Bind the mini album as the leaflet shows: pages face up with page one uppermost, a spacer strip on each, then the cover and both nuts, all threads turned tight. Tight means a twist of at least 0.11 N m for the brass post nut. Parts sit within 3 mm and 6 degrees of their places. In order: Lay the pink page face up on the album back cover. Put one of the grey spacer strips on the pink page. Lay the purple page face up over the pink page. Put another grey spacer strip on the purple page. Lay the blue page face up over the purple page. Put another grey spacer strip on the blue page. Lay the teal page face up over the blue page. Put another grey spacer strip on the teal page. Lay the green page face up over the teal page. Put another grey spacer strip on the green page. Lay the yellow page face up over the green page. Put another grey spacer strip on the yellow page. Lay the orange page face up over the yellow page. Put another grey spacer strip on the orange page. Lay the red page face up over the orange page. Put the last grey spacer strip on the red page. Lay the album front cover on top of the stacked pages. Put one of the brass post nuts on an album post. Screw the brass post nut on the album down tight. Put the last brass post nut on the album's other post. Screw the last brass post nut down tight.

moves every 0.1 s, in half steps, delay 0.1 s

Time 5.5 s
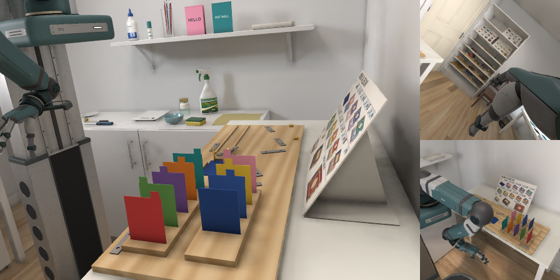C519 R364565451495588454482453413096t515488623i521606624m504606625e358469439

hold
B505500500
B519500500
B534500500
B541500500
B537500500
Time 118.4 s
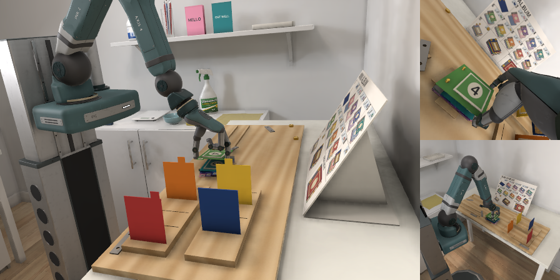C519 R490587471495600493596503472053t515500625i515592625m506544572e434452493

R501520502
R500528500
R500530500
R500528500
R500516500
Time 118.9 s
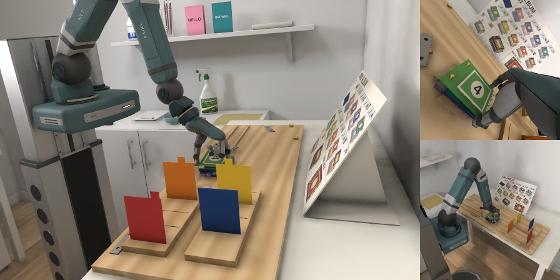C519 R490593472495600493596503472053t515500625i515592625m506544572e438455491

R500506500
hold
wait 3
Rt500501500i500499500
Rt501500500i500500501
Rt500498500i500502500
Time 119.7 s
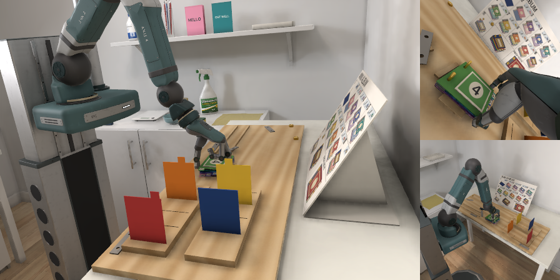C519 R490594472495600493596503472054t515499625i515592625m506544572e440457490

Rt500497500i500503500
hold
Rt500499500i500503500m500500501
R500494500m500500502
R500484500
R500468500t500507499i500491497
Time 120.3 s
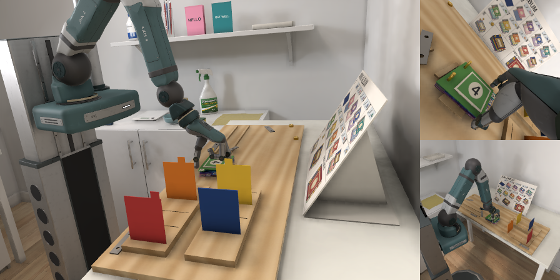C519 R491594472495600493596503472059t515496625i515597626m506544573e439456491

R501454502t500511493i500489494m500500501
R508456521500494500500t500511491i500491492
R524472556501486502500t501506500i501497500m500500499
R536488583502480503500t500498502i500499496m501500500
R541500597503478505500t500500496m500500501
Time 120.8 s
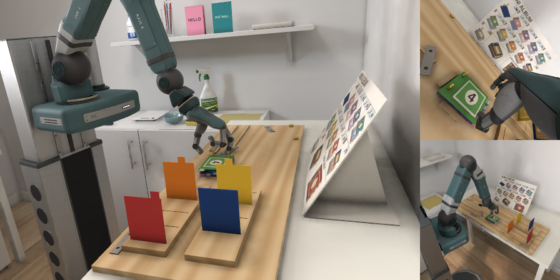C519 R494585479495600493598504478041t516509621i515585621m506544574e434450498

R541504601505476504500t500503496i500499500m500499500
R542506603505478504500t500508497i501496502m500500497
R544504604504478502500t499500498i500500499m500500499
R545504606504478502500t500498498m500500501
R543506607503478505500
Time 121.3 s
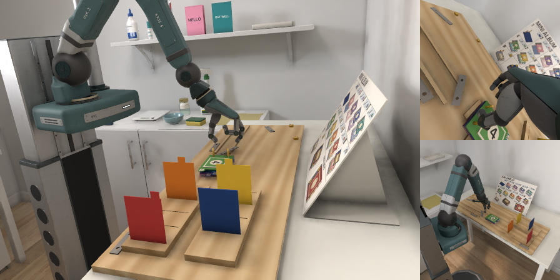C519 R503586501492600494600507497035t515513617i516582618m506543572e439452506

R543506607503480505500
R542506605503482505500t500499500
R542504605502482503500
R542504605502482503500
R542506605502484503500
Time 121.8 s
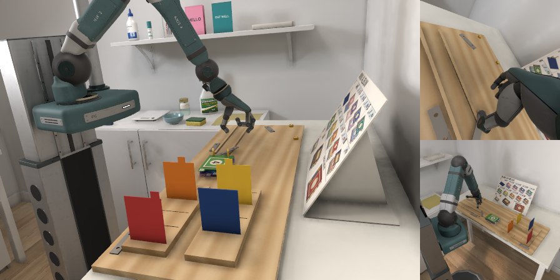C519 R514587527489599494598512515039t515510616i515584617m506543574e445457518

R541506604502486503500
R539506605502486503500
R539504605502486503500
R541504604500488504500
R541504601500488504500
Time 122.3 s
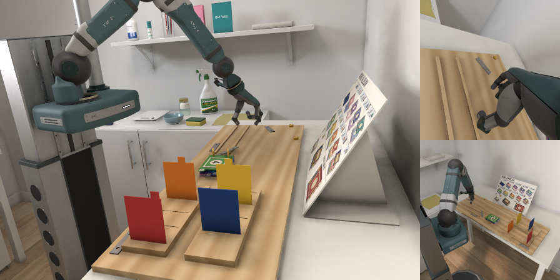C519 R525589553486599494595516529039t515509616i515584617m506543574e450465530

R539506598500488504500
R532512581501492502500
R519524552
R508524525502498499500t500497505i500504505
R501514509
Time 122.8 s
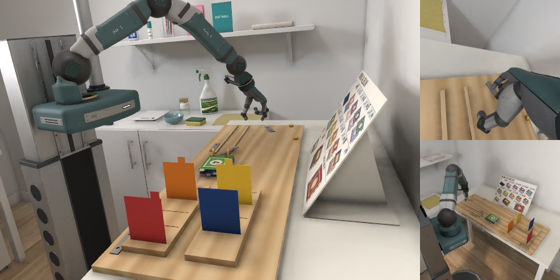C519 R534592575482598493591519536039t515509616i515584617m506543574e456477540

hold
Ri500500501
hold
Rt500499501
hold
Rt500499500
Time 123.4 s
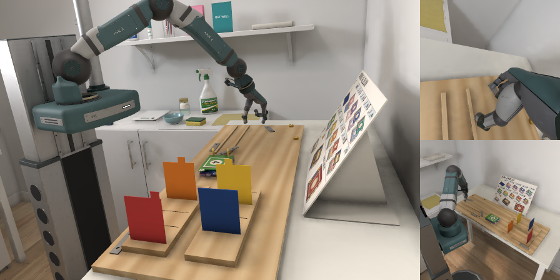C519 R534593576483598493591519537045t515506621i515588622m506543574e456478541

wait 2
R500514500
R501526502
R512526505
R527512507
R535504505500502500500
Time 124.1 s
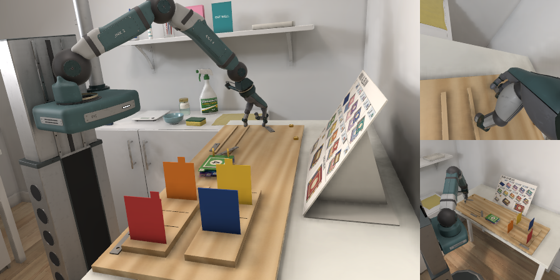C519 R535597576483598493591519537045t515506621i515588622m506543574e458482541

R540502502
R540502497500504500500
R540502493500504500500
R539502484500504500500i500503501
R538502478500506500500
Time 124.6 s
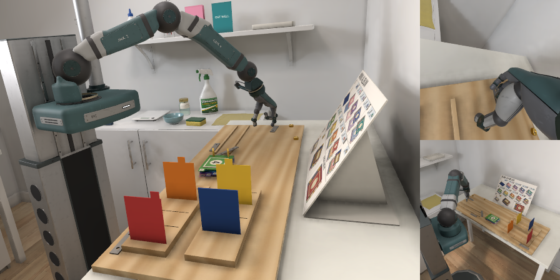C519 R545598577482598493592519535044t515506621i515586622m506543574e462489541

R532502472500506500500
R528504469500506500500i500503500
R523504468500506500500i500503500
R517502469500506500500
R511494479500504500500
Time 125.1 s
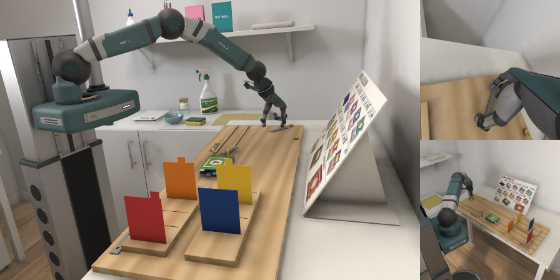C519 R553597570483598494594518530045t515506621i516588622m506543574e464494538

R506486490502504496500t499500500i499502500
R506486494505506492500
R505492492507508489500i500499499
R507500491509510488500
R507500491509510488500t501500500i500498500
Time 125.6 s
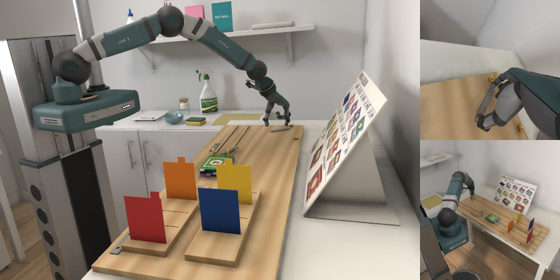C519 R555595568487599498596513526046t514506621i515590622m506543574e464492536

R505502492507508489500
R504504495506506490500
R502504496
Rt499500500
R500500500
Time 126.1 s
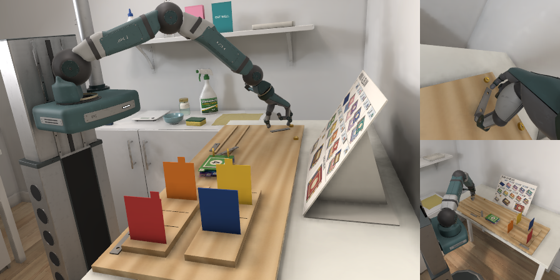C519 R557596566496600505598503520045t515506621i515588622m506543574e464490535

hold
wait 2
R502504499499498498500
R502506499496494498500
R503508498495492499500
R504510500495492499500
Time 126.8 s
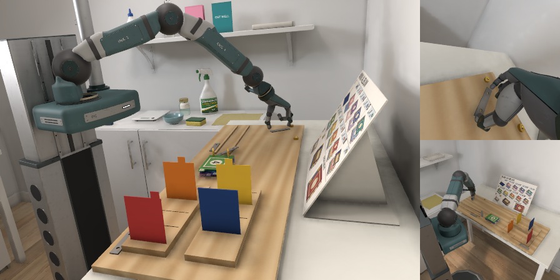C519 R557597566497600503597502523044t515506621i515588622m506543574e464490535

R503514501
R500516500497496499500
R500512500
R499510498t500502498i500497494
R499512498t500505491i500496492
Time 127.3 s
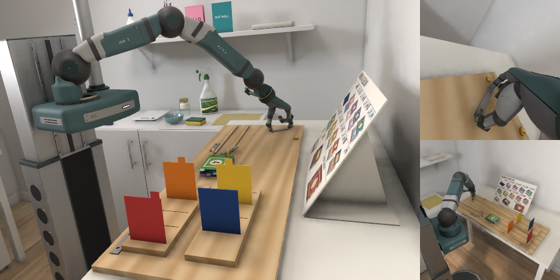C519 R558599566498600500596502527044t515506621i515587622m506543574e465493535

Rt500505493i500496495
Rt500504501i500496503m500500499
Rt500506504i501490505m500500497
Rt500508503i501489503
Rt500508500i501490499m500500497
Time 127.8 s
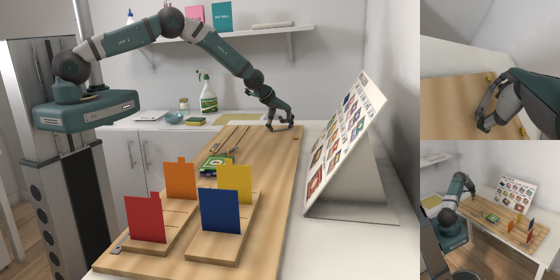C519 R558600566498600500596501526042t515508619i515587619m506543572e465493535

R497508499t500509498m500500497
R497502499m500500497
R496492498m500500497
R492478491501502502500t500506498m500500497
R483466480501504502500
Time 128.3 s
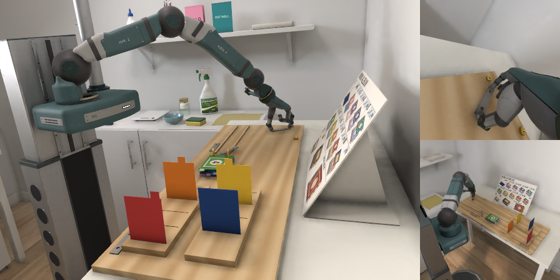C519 R558599566498600500596502526041t516510619i515588619m506543568e465493535

R462468455502508499500m500500497
R443478432502510499500
R432484417502512499500
R428484415502514499500t498506499m500501498
R428484415503516501500
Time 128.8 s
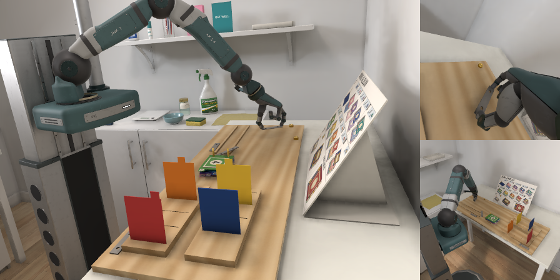C519 R545592551499600502598501518041t516509618i515588619m506543564e459478529

R430486414501516502500
R430486414500516500500
R430486414502516499500
R429484412502518499500
R429486412500518500500
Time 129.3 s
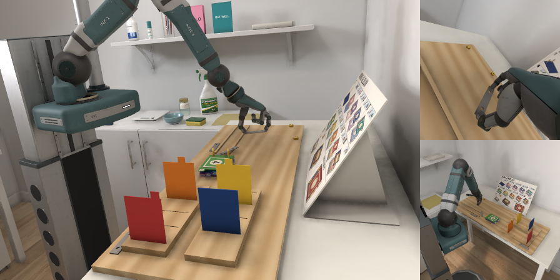C519 R527589530501600504600499504042t515509618i515588619m506544563e451464519

R429486412500520500500
R431486411502522499500
R431486411502522499500
R429486412500522500500
R430486414500524500500
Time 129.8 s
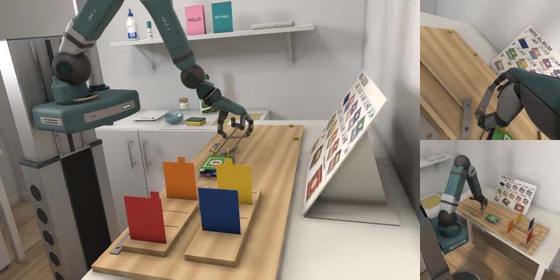C519 R509585508503600505599498485042t515509618i515588619m506544563e441454510

R435488418502524499500
R454506439500518500500
R473522463500510500500
R489520481
hold
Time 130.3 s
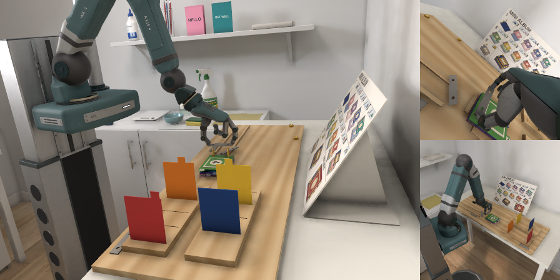C519 R496586494505600506595497470042t515509618i515588619m506544563e436451502

hold
hold
hold
hold
hold
R502500499500498504500
